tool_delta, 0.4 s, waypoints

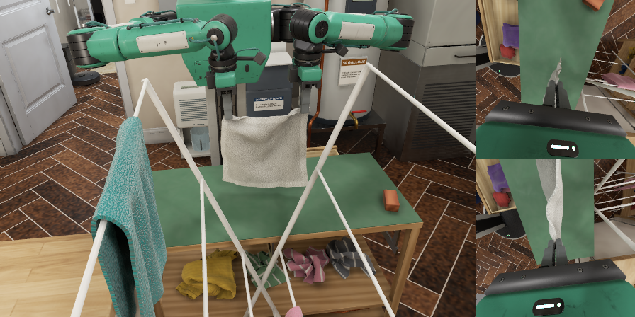R -41 422 908, 4 100 1, 9 0 -100, 4. L 158 420 924, 0 100 1, 8 1 -100, 5. Base. Camera 1531, -2 53 85, 100 4 0

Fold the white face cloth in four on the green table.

R456516482500496501501 L462514486500500500499 B500500500
